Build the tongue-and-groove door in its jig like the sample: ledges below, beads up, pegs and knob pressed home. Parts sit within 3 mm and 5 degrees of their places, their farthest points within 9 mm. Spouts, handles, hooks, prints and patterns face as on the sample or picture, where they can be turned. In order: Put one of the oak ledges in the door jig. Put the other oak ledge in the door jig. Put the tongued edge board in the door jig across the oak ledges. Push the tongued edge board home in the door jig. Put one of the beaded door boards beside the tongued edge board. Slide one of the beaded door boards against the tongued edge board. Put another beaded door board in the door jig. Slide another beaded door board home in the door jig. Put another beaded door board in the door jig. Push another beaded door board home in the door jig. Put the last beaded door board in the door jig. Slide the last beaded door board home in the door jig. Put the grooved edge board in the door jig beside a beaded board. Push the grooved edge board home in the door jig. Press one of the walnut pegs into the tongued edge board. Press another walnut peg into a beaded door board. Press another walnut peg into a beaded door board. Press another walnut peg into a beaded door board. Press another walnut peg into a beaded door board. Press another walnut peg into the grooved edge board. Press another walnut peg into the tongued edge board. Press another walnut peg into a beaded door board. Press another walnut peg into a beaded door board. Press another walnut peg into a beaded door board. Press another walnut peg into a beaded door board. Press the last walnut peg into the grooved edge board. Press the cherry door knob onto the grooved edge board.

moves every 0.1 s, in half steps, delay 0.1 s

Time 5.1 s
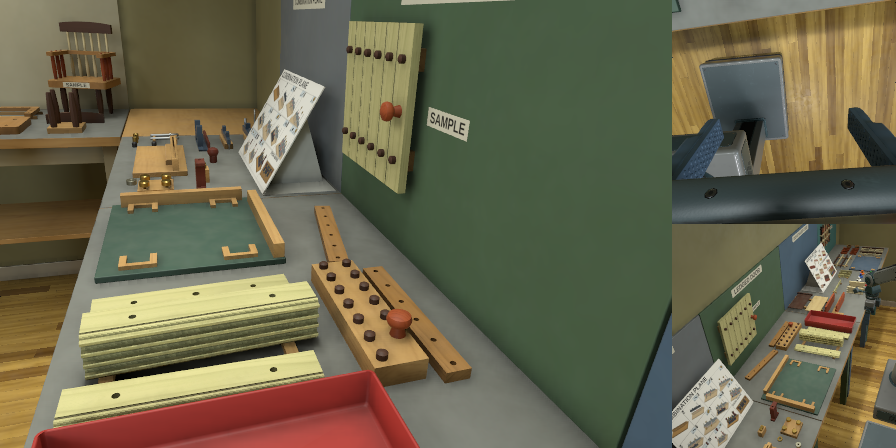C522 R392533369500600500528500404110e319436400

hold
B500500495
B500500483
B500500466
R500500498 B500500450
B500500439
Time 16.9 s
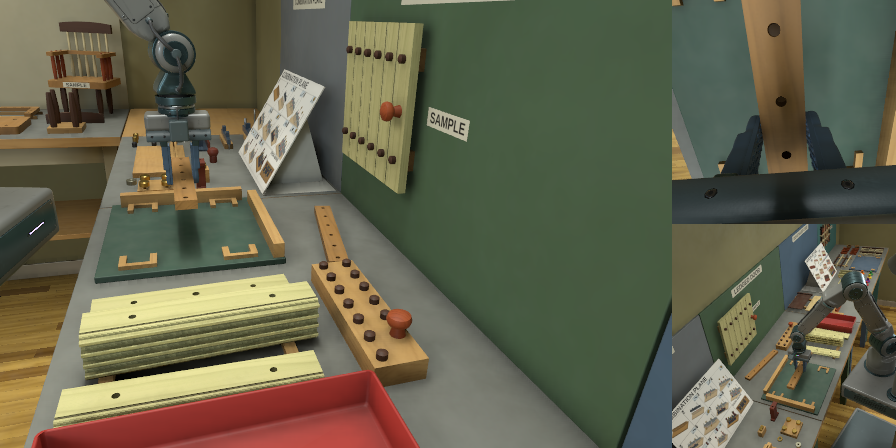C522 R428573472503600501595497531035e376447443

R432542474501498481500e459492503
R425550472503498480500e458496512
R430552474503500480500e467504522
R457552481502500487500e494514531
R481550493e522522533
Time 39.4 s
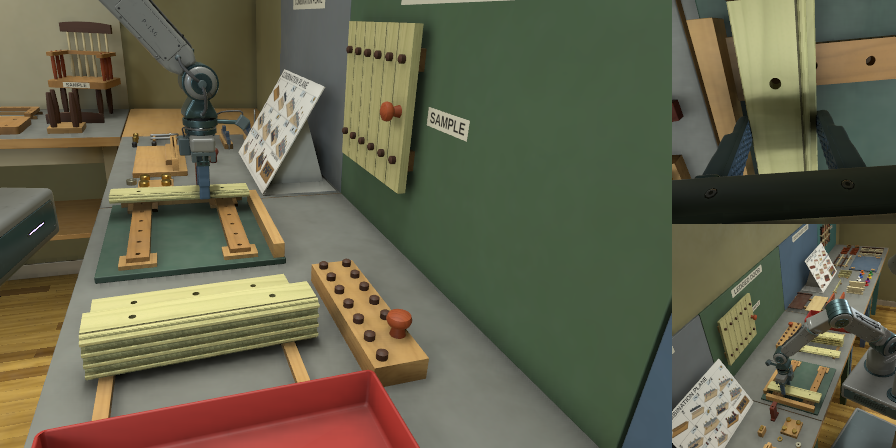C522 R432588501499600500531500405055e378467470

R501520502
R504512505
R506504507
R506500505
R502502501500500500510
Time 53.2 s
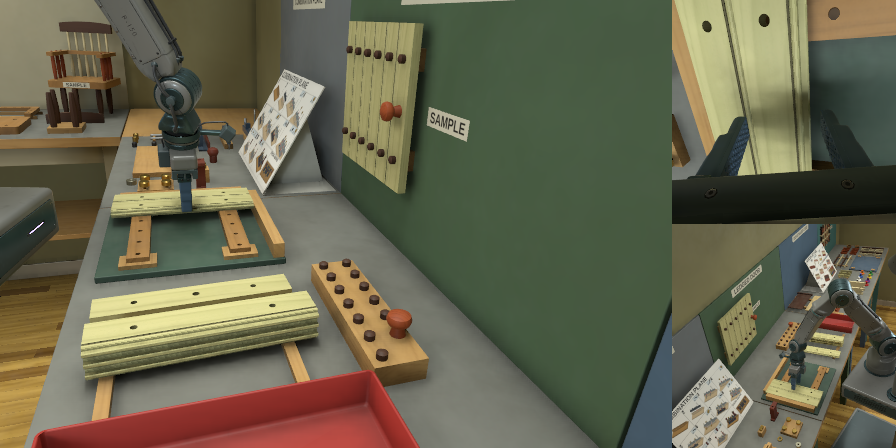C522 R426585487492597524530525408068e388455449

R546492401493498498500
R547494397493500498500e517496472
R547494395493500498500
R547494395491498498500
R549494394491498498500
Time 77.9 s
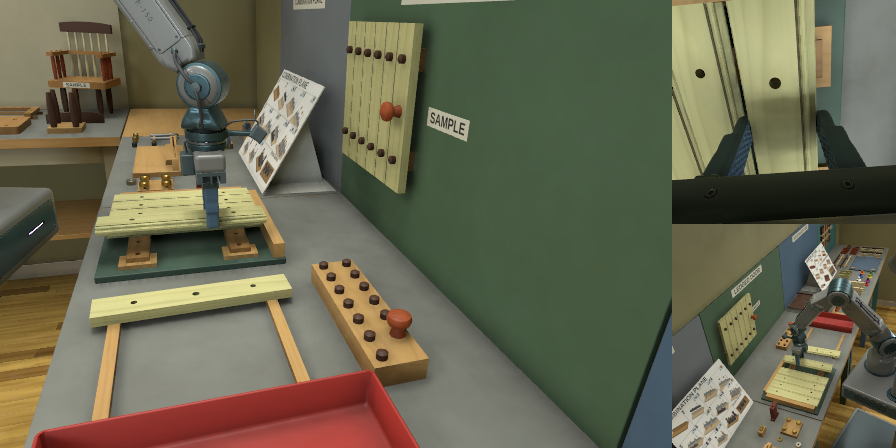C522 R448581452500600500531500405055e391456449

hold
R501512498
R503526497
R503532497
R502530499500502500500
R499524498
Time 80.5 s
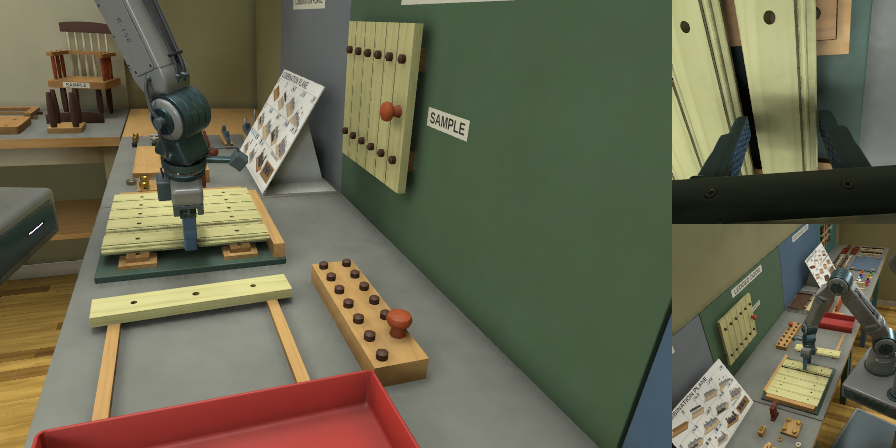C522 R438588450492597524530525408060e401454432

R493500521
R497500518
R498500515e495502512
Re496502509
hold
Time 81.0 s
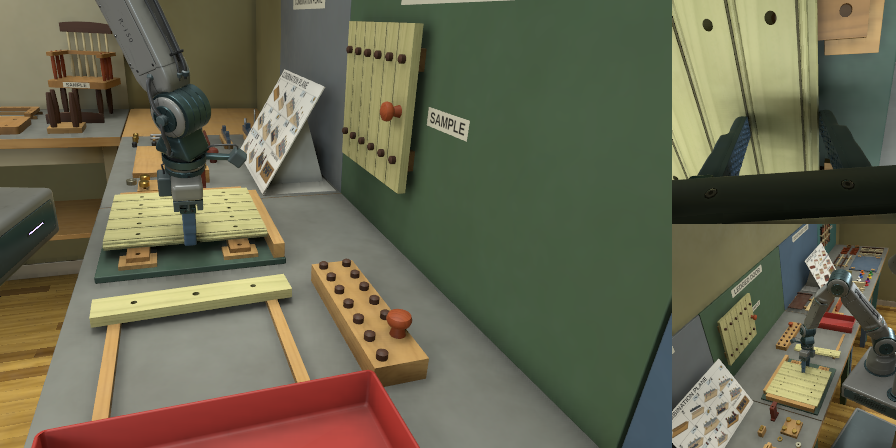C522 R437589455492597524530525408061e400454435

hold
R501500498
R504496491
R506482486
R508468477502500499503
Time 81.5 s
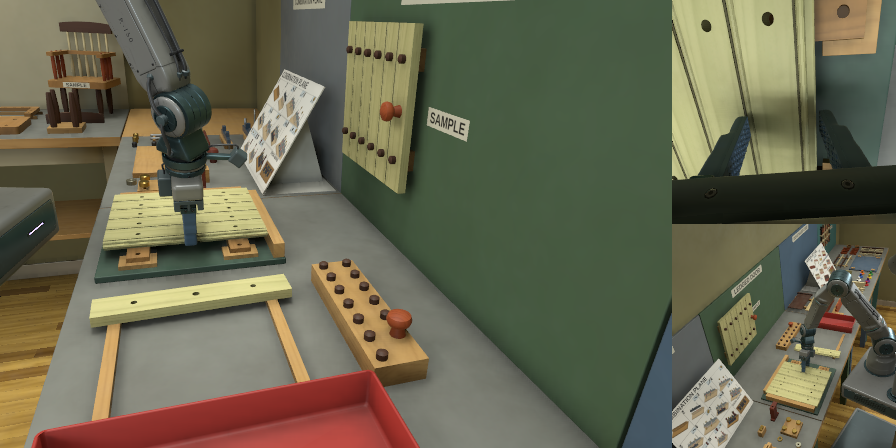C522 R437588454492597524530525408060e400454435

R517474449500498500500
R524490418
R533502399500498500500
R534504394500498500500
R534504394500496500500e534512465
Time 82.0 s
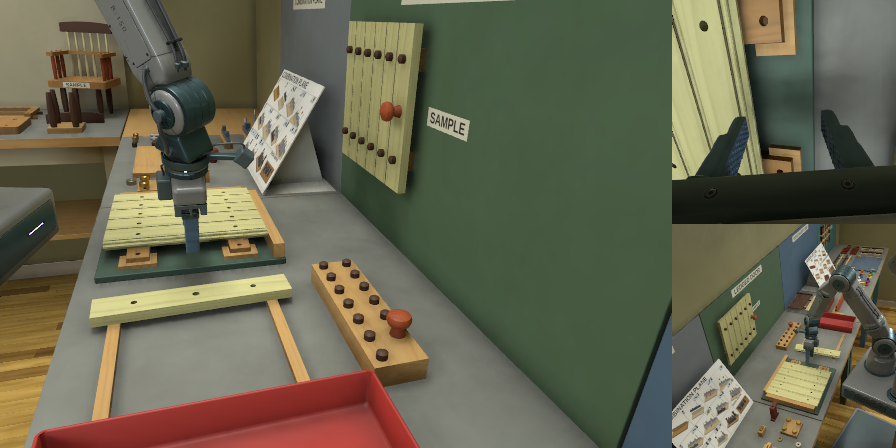C522 R443584436492597524531526409063e401452427

R532504395e534514467
R531502399500498500500
R530502408500498500500
R523502429498498501500
R515502452
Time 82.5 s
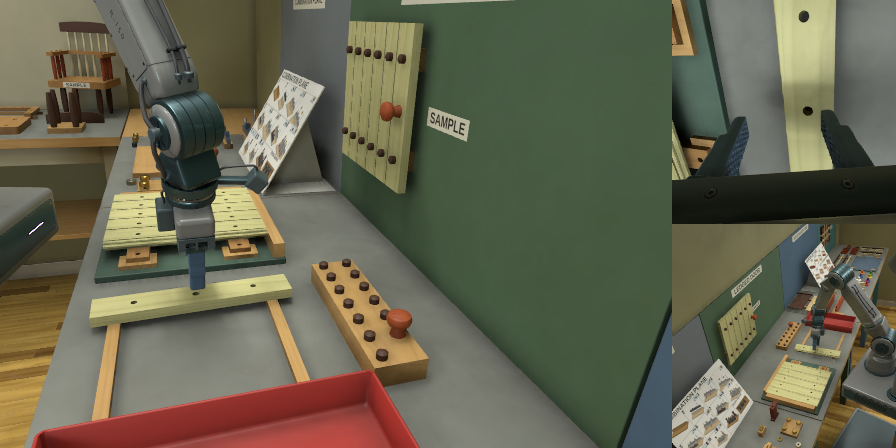C522 R452585408491597524534526410063e411456415

R508500477
R502500491
hold
hold
R497514505
R496528509
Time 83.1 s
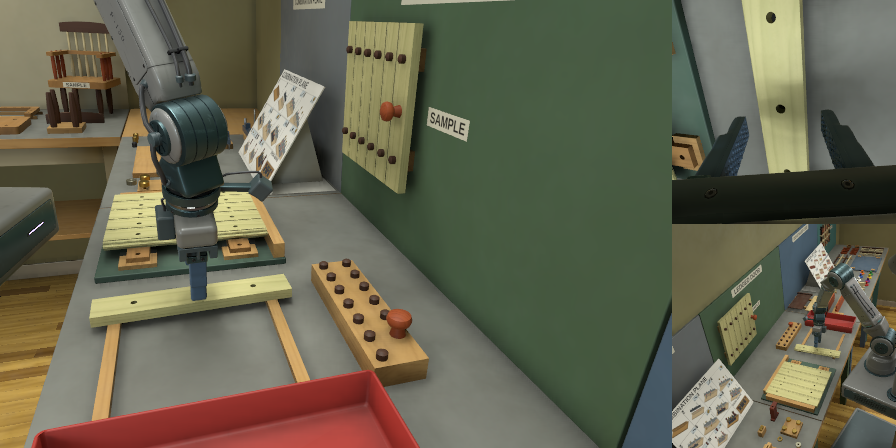C522 R453585405491597524534525409063e412457414

R497536511
R496534509
R496530509
R498524507
R499514502
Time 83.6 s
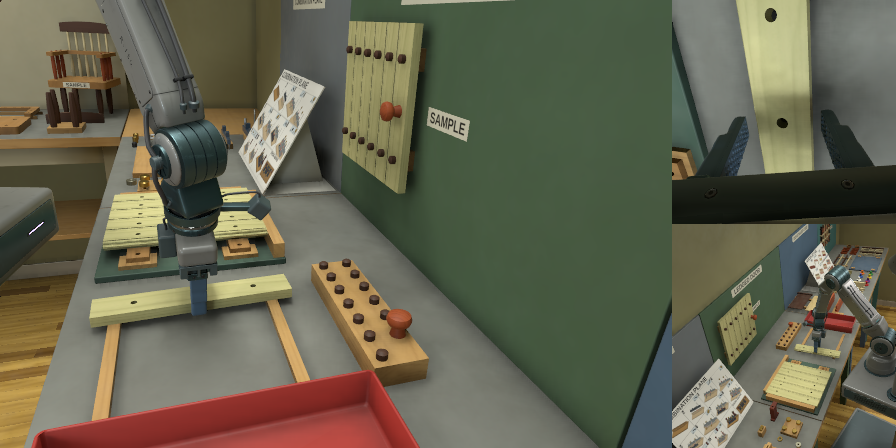C522 R452594408490597524534525409063e417461414

R500506500
R500500500
hold
R500498500500500500475
hold
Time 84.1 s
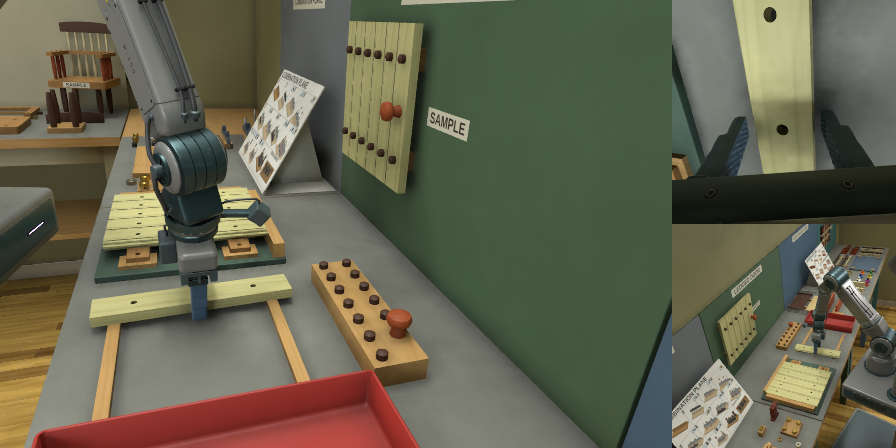C522 R452595408490597524534525409062e418462414

R500500500
hold
R500496500
R500482500
R497466505
R488460531500502500500e462472521
R478462561e456470534
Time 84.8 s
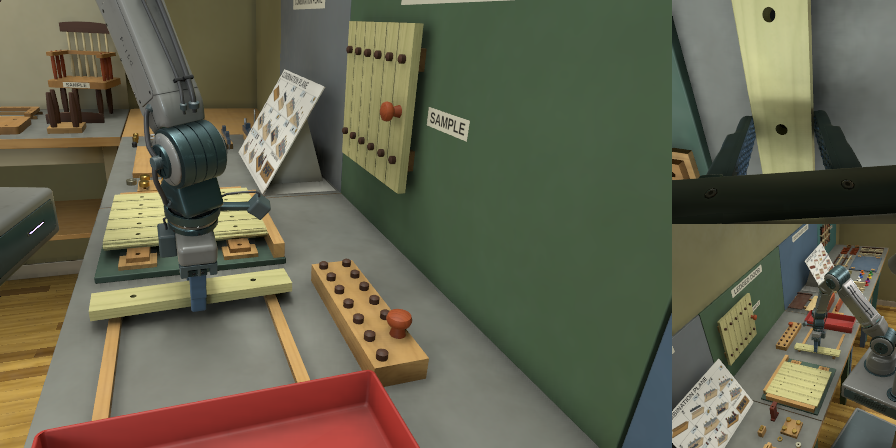C522 R452591408491597524534525409051e415459414

R470468584500502500500e450470537
R466474591502504499500e452474535
R467478589
R471480579500502500500
R478484561500502500500
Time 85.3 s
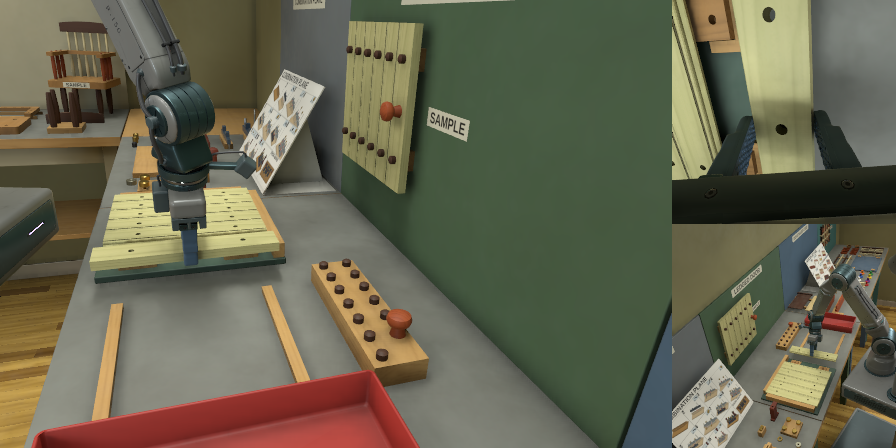C522 R444583431492597524531526409051e401451425

R484490540
R493494521
hold
R500500500
hold
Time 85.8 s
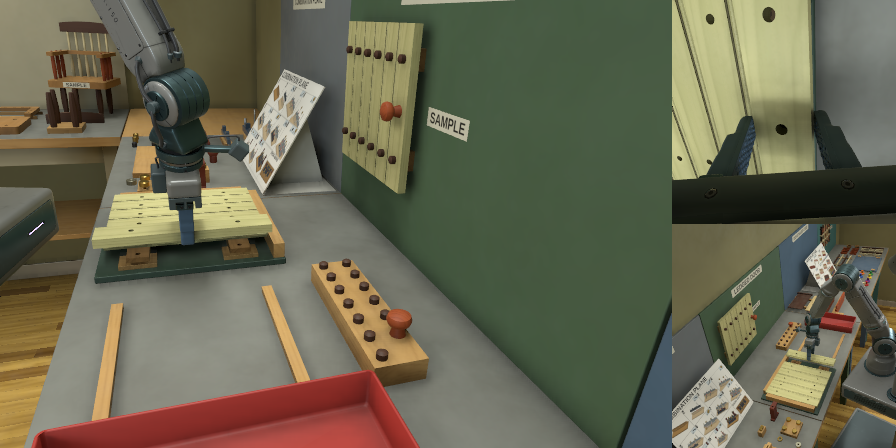C522 R441581438492597524531525408051e398450426

R500502500501500502500
R499512504505500503500
R498522507510502505500
R498528507510502505500
R498528509507500504500
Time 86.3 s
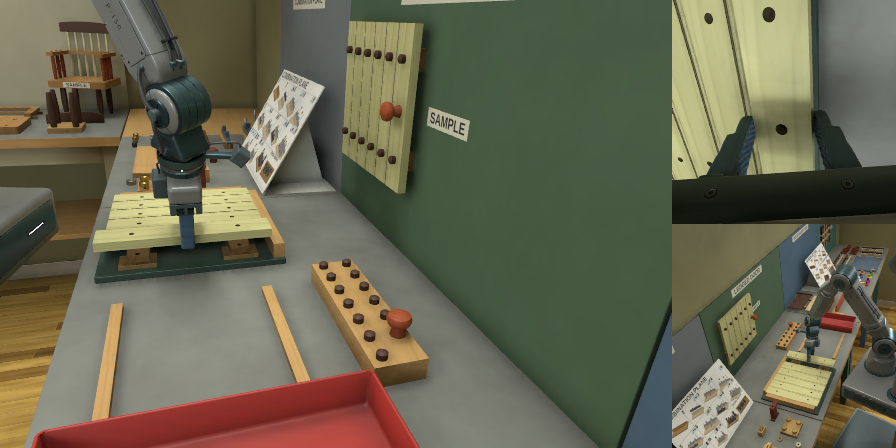C522 R440584439489595529529530409051e403453425

R498526507505500503500
R499522502
R505514503
R507506508
hold
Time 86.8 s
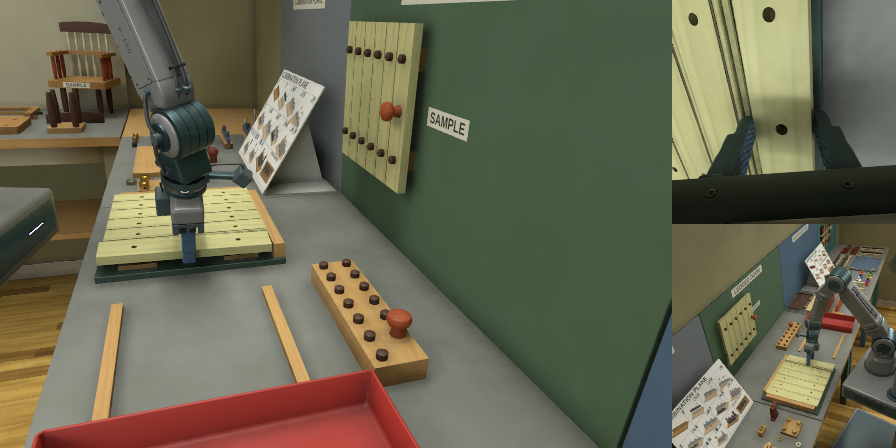C522 R440590440488594531528534410051e408456425

R501500504500500500510
R502500501500498500506
hold
hold
hold
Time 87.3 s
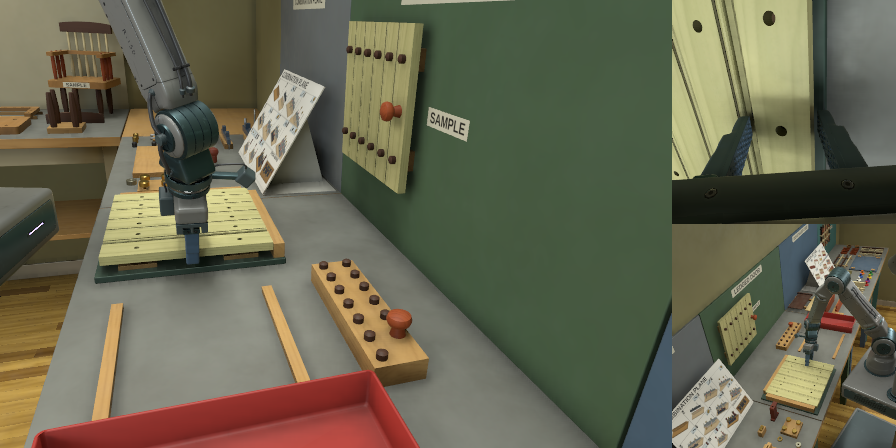C522 R441590441488594531529533410057e408456426

R499496498498500499500
R499492498495500497500
R499490498494500495500
R499492498496500495500
R499496502
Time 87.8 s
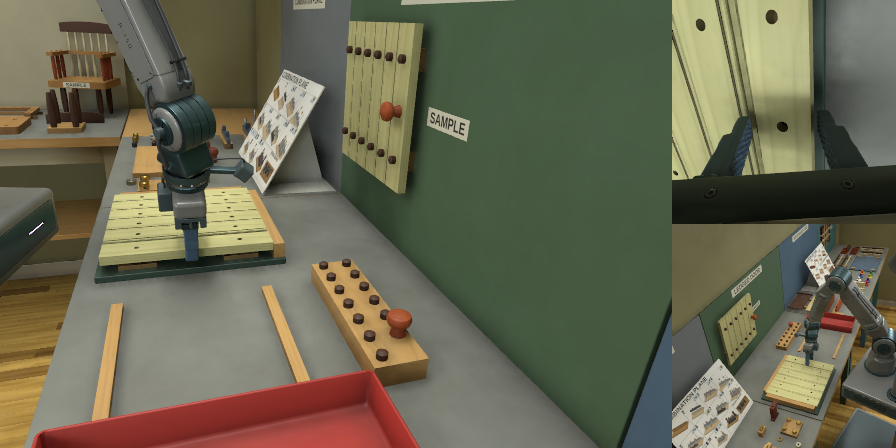C522 R441589441490595528530530409057e406455427

R498498509
R497500511
R497500511
R497500511
R498500513
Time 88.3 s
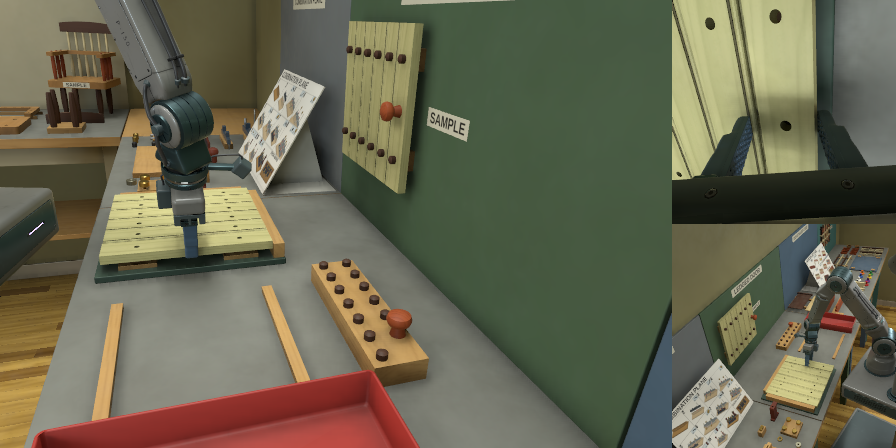C522 R440588443491596528530529409057e404454427

hold
R500500506500500500500
hold
hold
R502500499
R504496493
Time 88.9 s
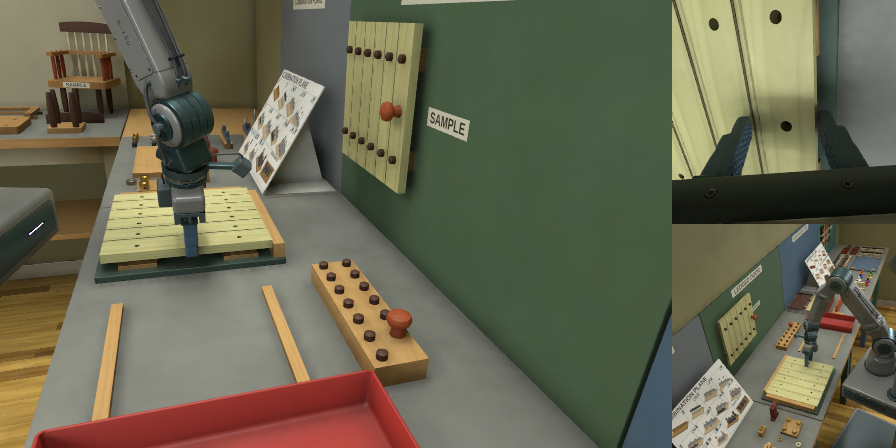C522 R440588444491596527530528409057e404454428

R505482488
R514470483498500501469
R543474481493500498500e495500512
R575488478489500497500e515518525
R596498479486500496500
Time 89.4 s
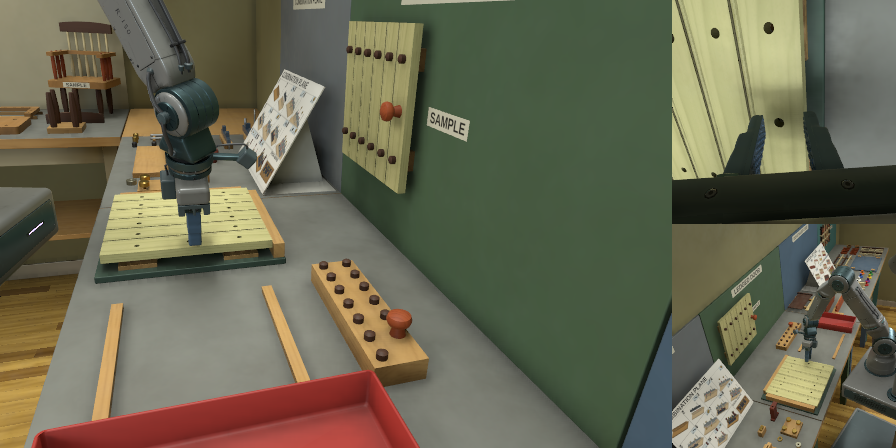C522 R445584441491596526530527408026e402453428

R602502477486500496500
R604502476486500496500
R605502476484500494500
R606500478484500494500
R602500479486500494500e543554525
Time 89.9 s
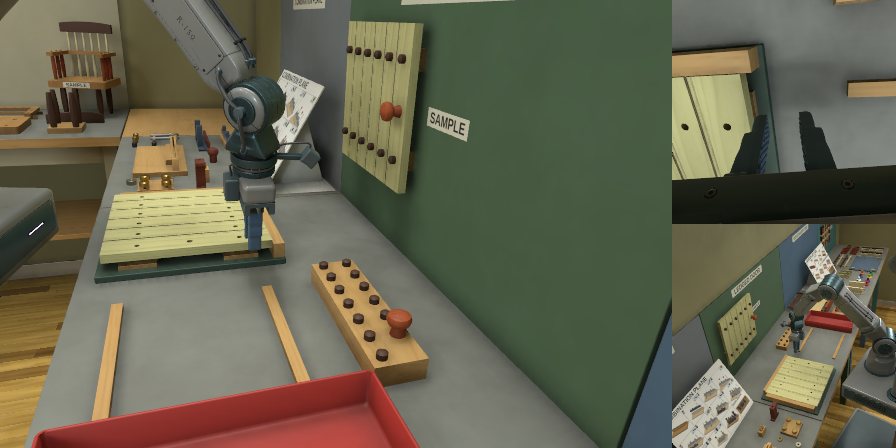C522 R472584435495599513531514406026e413463434

R598502478488502493500
R588502481488500495500
R568500484491500496500
R547500489493500498500
R523498493
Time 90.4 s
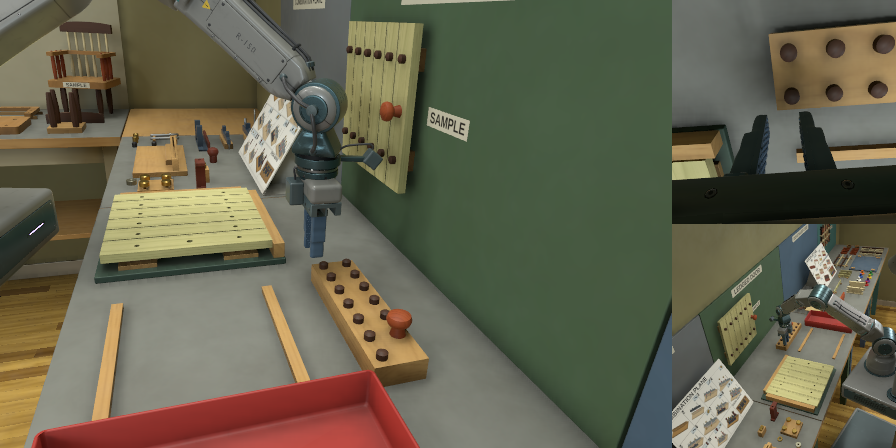C522 R497584430499600501531501405026e424478438

hold
R500500500499500498500
hold
hold
R501514502
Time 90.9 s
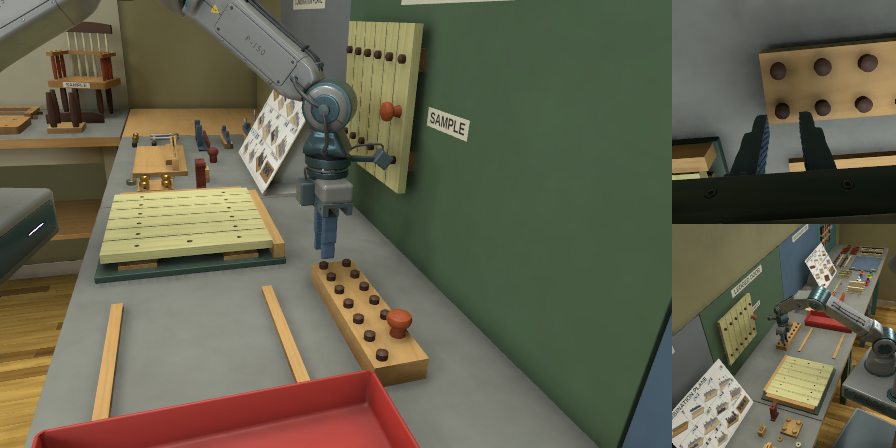C522 R499584429500600500531500405026e425478439

R501526502
R501532502
R500526500
R500516500
hold
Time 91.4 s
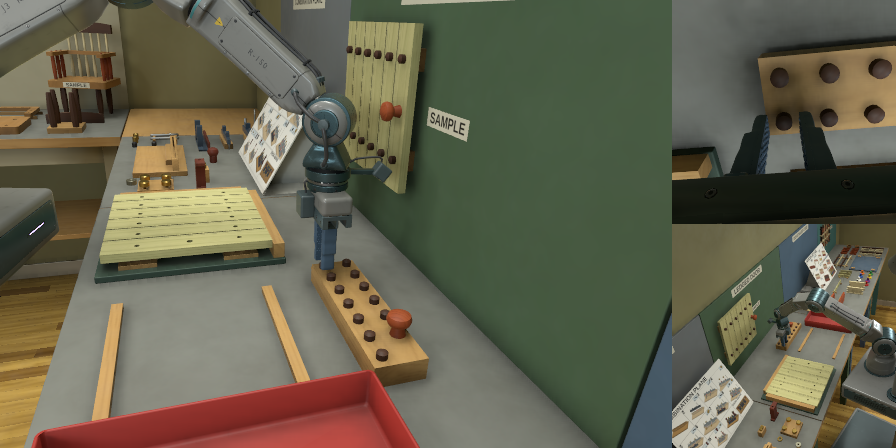C522 R499590430500600500531500405026e427481439

hold
R500500500500500500474
R500500500
hold
hold
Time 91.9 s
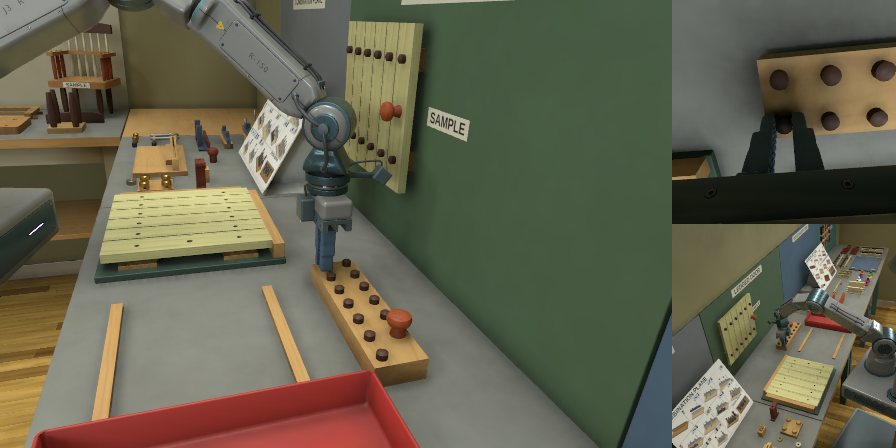C522 R499591430500600500531500405013e427482439

R500498500
R500488500
R500474500
R500462500
R497456503
R488454516
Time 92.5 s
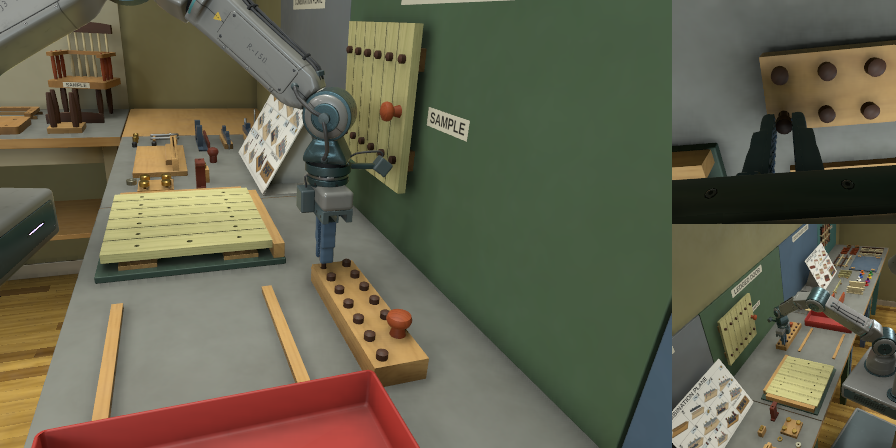C522 R499585430500600500531500405013e424478438

R474460532e467472522
R458474558
R446490578
R439498584
R437498585
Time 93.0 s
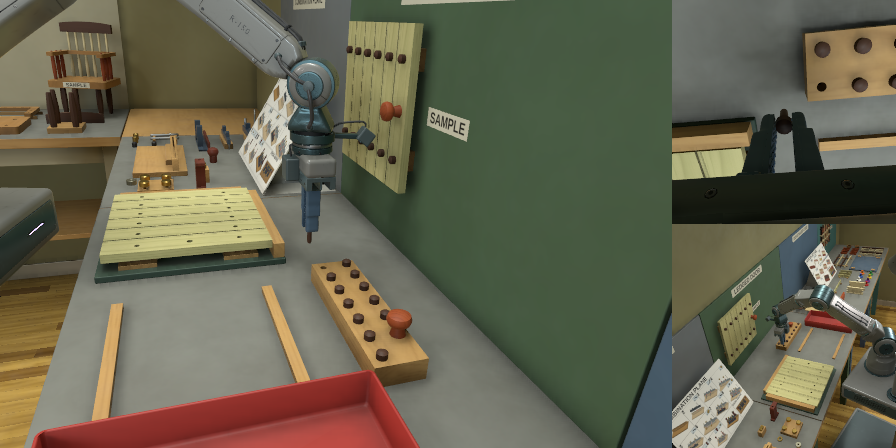C522 R491578441500600500531500405013e416472444

R438498587
R438498587
R438500587e451488539
R438498587e451492539
R438498587e452494535
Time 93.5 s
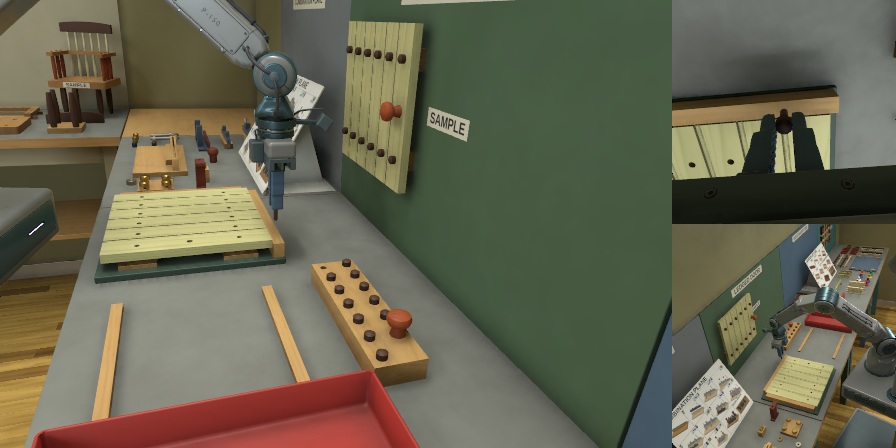C522 R474577464500600499531499405013e403467454

R437498585e453494532
R439498584e455496532
R440498586e454500530
R438498587e456504529
R439498584e456504529
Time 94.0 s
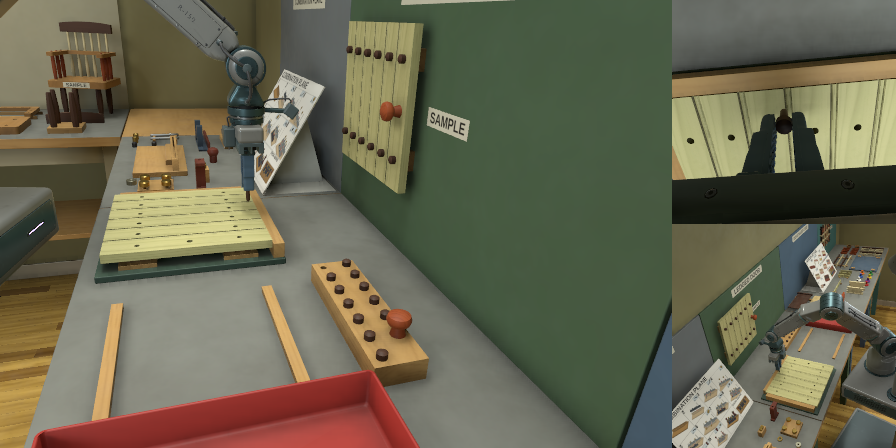C522 R456577489500600499531499405013e388466465

R442498579e460506528
R446500574e465508525
R458498558e474508518
R471498537e483504513
R487500518e492502507
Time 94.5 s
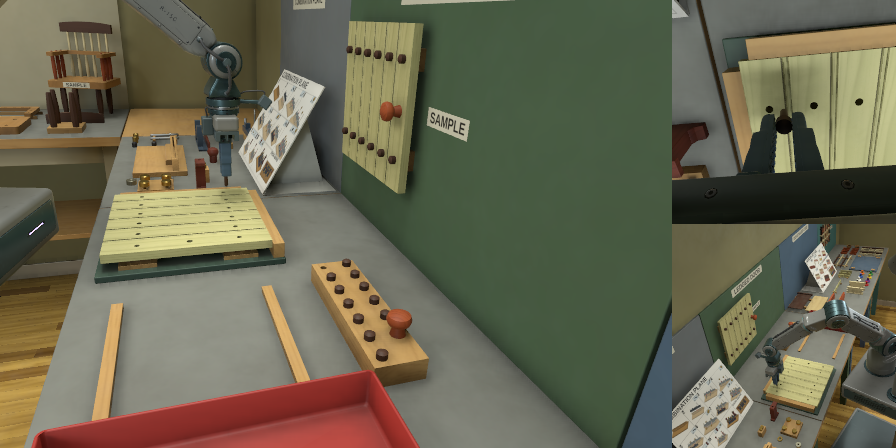C522 R442576507500600499531499405013e379468471

Re498500501
hold
R501498498
hold
hold
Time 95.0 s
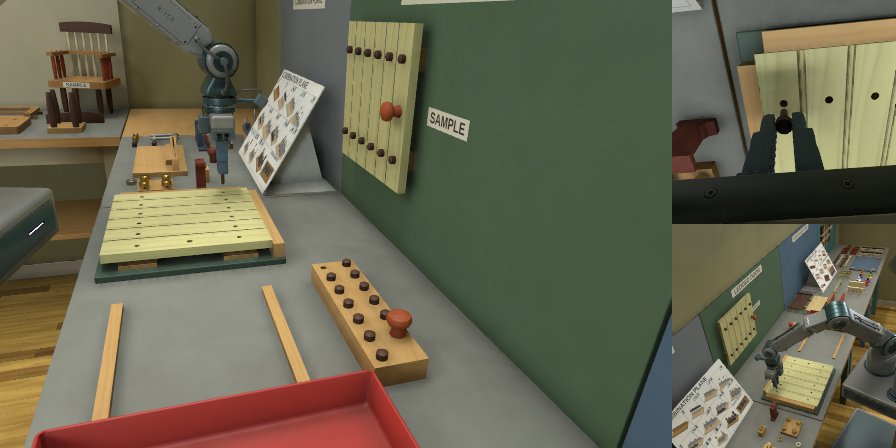C522 R441576509500600499531499405013e379468471

R502514499
R501526502
R501532502
R500528500
R499528498
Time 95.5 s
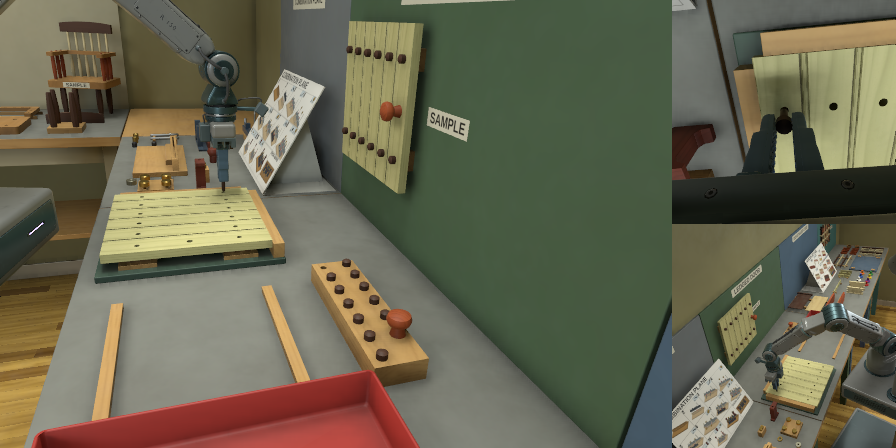C522 R441582509500600499531499405013e381470472

R500530500
R500526500
R500522500
R500524500
R500528500
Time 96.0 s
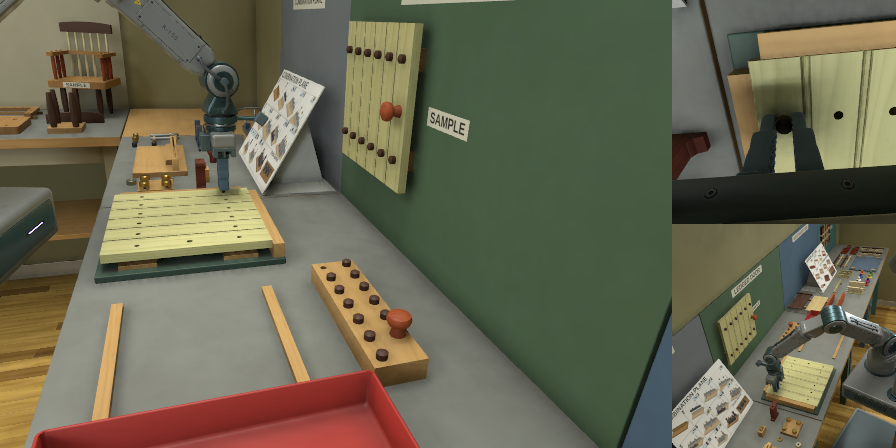C522 R441587509500600500531500405013e382473474

R500518500
hold
hold
R500506500
R500500500
hold
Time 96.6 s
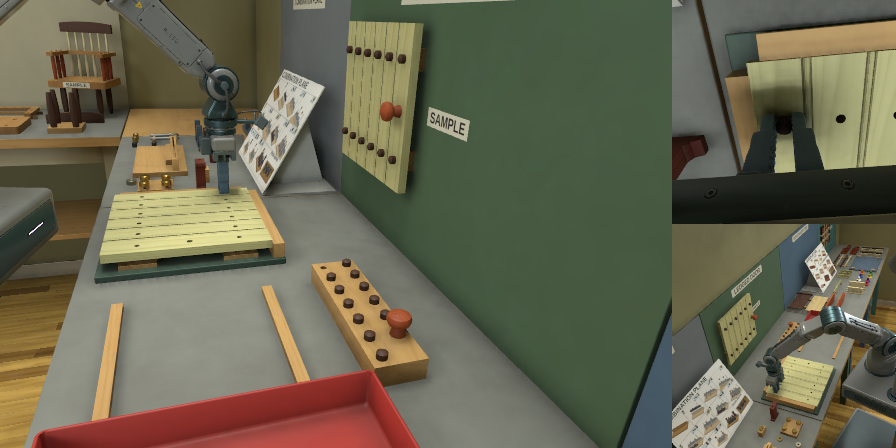C522 R441588509500600499531499405013e383473474

R500498500500500500512
hold
hold
hold
R501496498
R503482495
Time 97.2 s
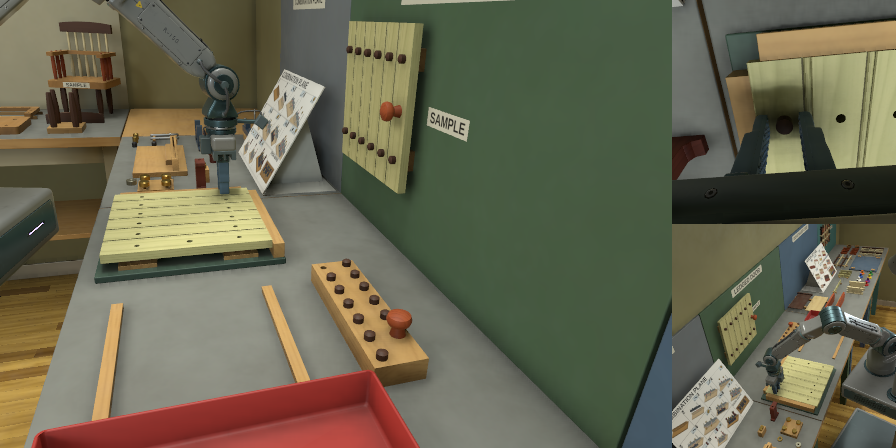C522 R441587509500600499531499405025e382473474

R507468488e493484490
R524474462e507484481
R545490433e528486475
R559500414e541488469
R562500411e545490468
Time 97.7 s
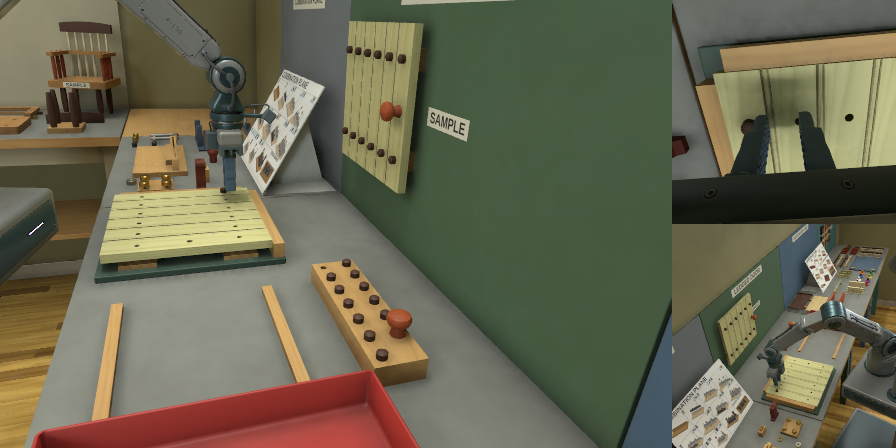C522 R448583499500600499531499405025e384470470

R561502409e546494466
R561502409e546498466
R561502408e546500466
R561500408e548502465
R561502409e550504463
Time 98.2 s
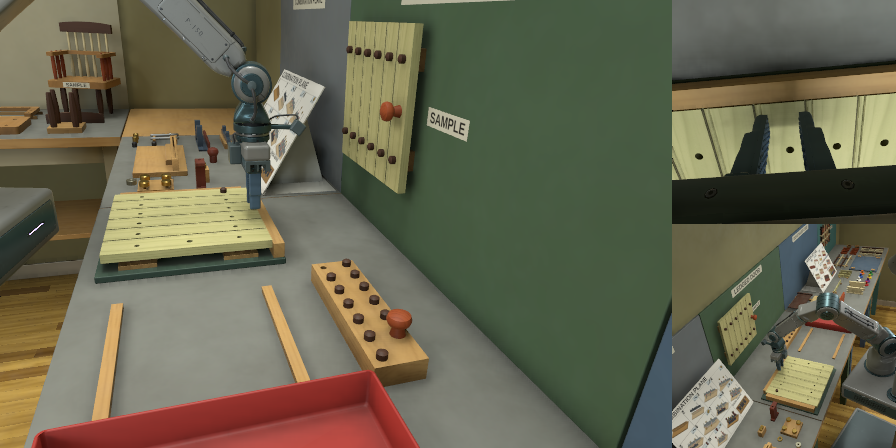C522 R466583473500600500531500405025e399468459

R561502409e550508463
R561502409e548510463
R561500409e549512461
R561500408e548516459
R561500408e548518457
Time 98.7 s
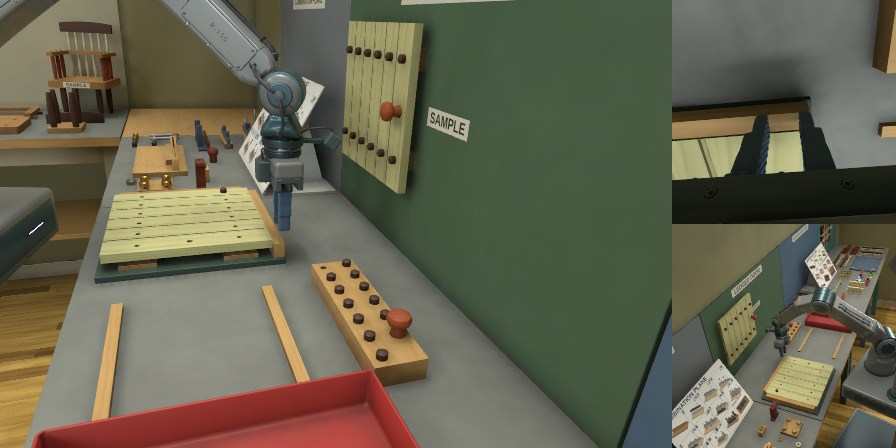C522 R483583449500600500531500405025e413471449

R561502409e548522457
R560502412e547524455
R556502413e545526456
R552500420e542524459
R540500438e532520468
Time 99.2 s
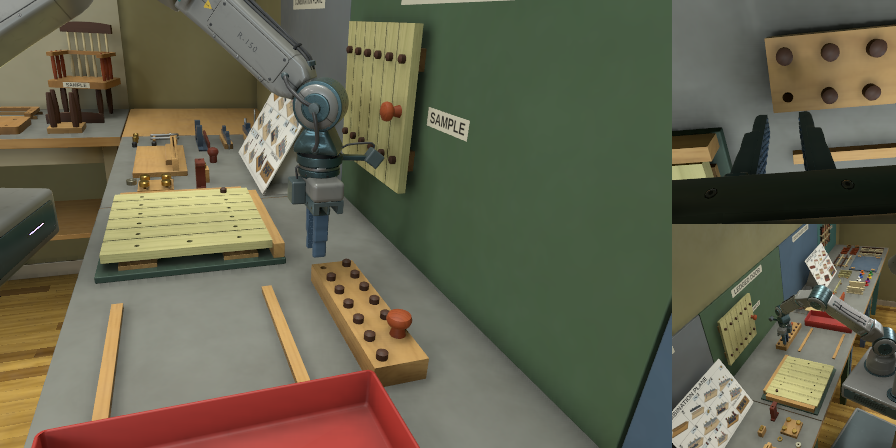C522 R497584428500600500531500405025e423476439

R530500458
R515502479
hold
hold
hold
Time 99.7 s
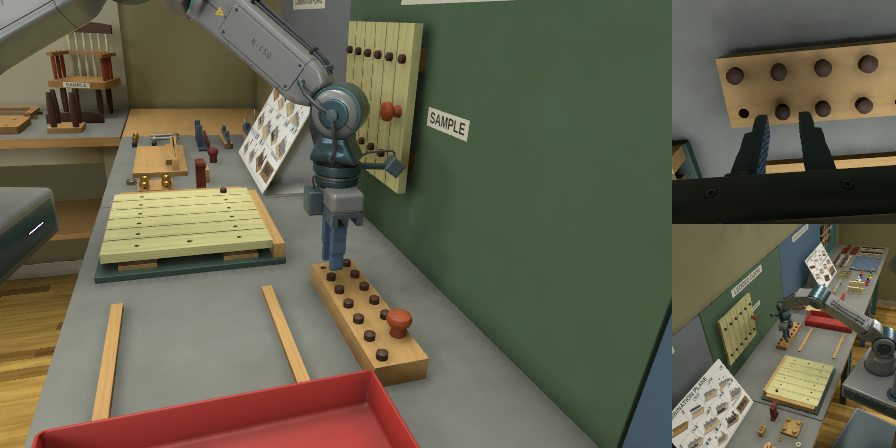C522 R502584420500600500531500405025e428480434

R501512502
R501526502
R501532502
R500528500
R500516500
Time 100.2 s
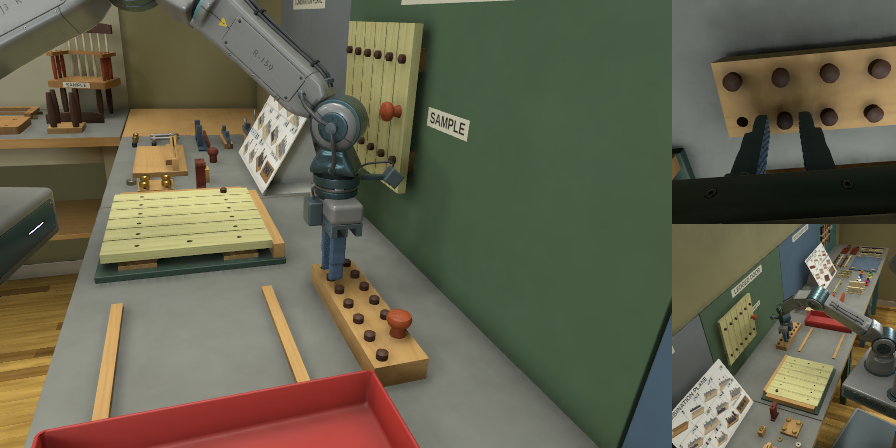C522 R502590420500600499531500405025e430483434

hold
hold
R498500499500500500475
hold
R500498500
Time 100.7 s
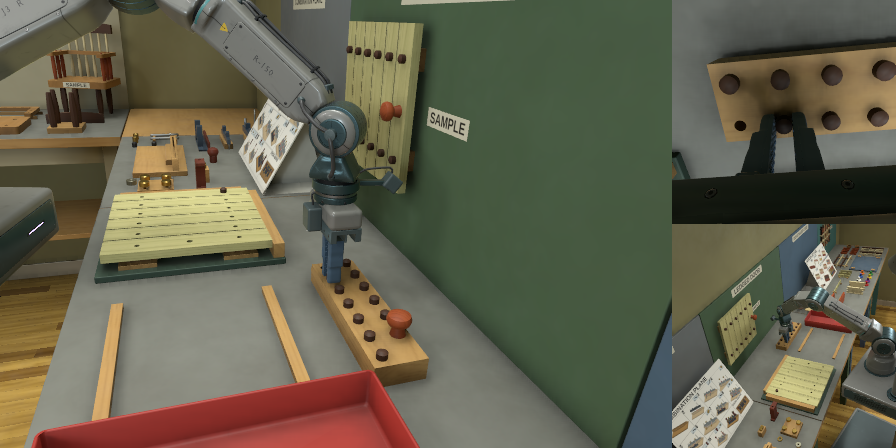C522 R502591420500600500531500405013e430483434

hold
hold
R500488500
R500476500
R500462500
R499456502
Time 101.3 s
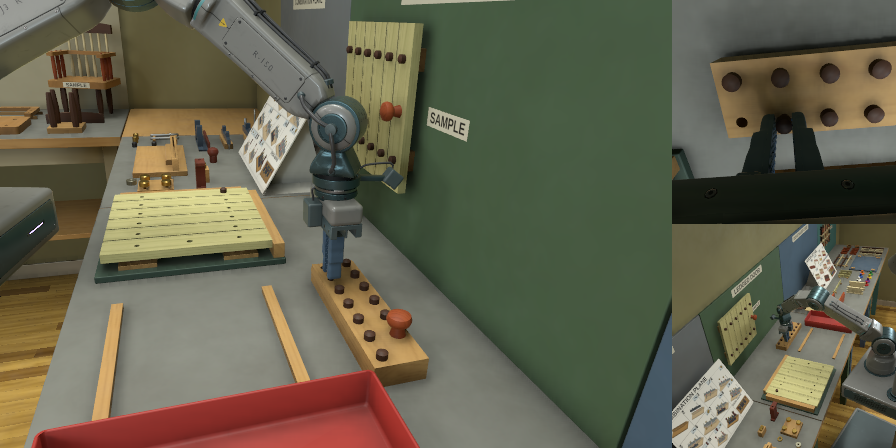C522 R502588420500600500531500405013e429481434

R487454514
R476458532
R458474556
R444490574e455472544
R439498584e451476547
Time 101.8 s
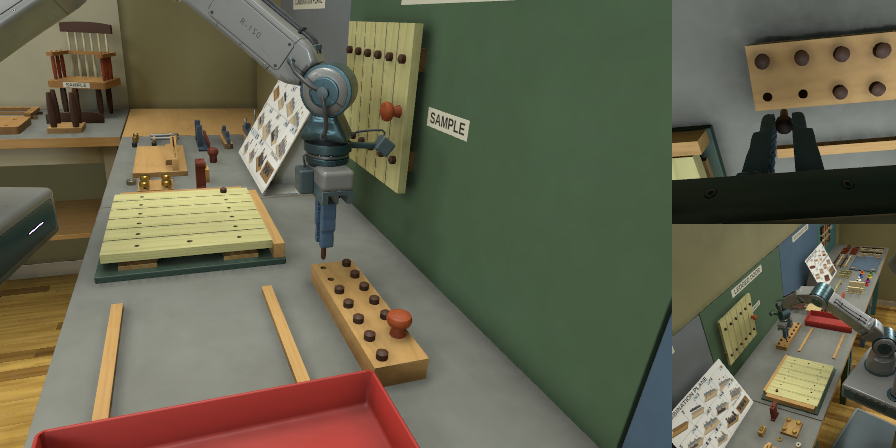C522 R495578429500600500531500405013e419472439

R440500586e452476543
R438500582e453478539
R438498582e450480537
R437498583e452484535
R439498584e452484535
